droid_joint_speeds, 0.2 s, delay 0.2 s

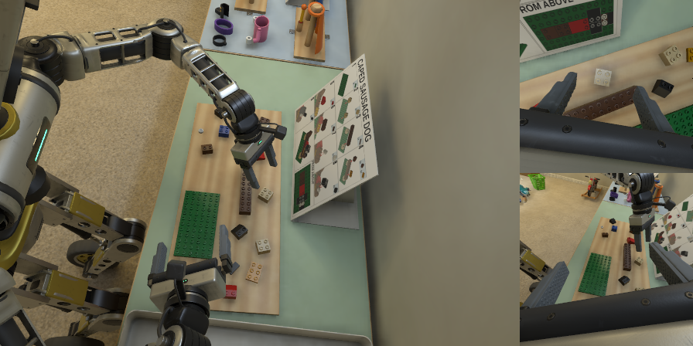R joints 35 44 -6 106 -62 89 -68, 402 -166 284, -2 94 -33, 92 14 36, 110. L joints 81 37 -84 91 -107 65 21, 562 109 114, 37 -26 -89, -57 -82 0, 77. Torso joints 324. Base. Camera 445 -465 947, 10 56 -82, 99 -3 11

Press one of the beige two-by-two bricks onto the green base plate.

[0.00, 0.00, 0.00, 0.00, 0.00, 0.00, 0.00, 0.00, -0.15, -0.02, -0.06, -0.07, -0.14, -0.15, 0.04, 0.59, 0.000, 0.000, 0.000, 0.00]
